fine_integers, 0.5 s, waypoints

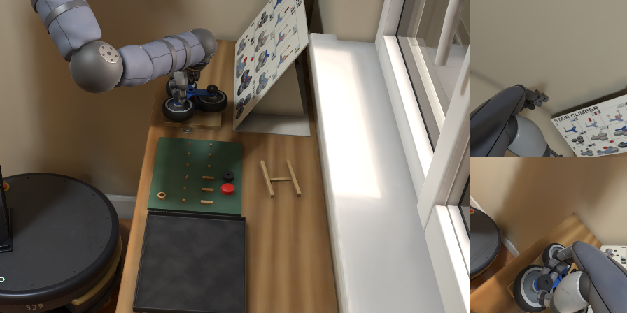R 403 -194 837, -1 -2 -100, -4 100 -1, 18, tips 14 30 124, 23 64 125, 6 62 125, -10 40 63, -21 39 57. L 611 -23 1312, 0 0 -100, -100 0 0, 96, tips 15 12 123, 21 -106 124, 4 -106 125, -13 -107 122, -28 -104 102. Camera 110 -1605 1815, 24 74 -63, 97 -24 8
40253,-19449,83689,641,-31332,233,1832,1418,2982,12384,2331,6448,12477,582,6181,12464,-985,4022,6333,-2106,3930,5716,61061,-2266,131243,22211,-22197,-24,9600,1505,1198,12309,2109,-10566,12424,398,-10619,12530,-1253,-10689,12155,-2814,-10437,10222

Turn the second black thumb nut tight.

40188,-19317,83742,-14647,-27771,109,332,1643,4141,12024,2254,5758,12286,565,5667,12269,-981,4027,5872,-2099,3980,5460,61019,-2322,131260,22216,-22208,-21,9600,1505,1198,12309,2109,-10566,12424,398,-10619,12530,-1253,-10689,12155,-2814,-10437,10222
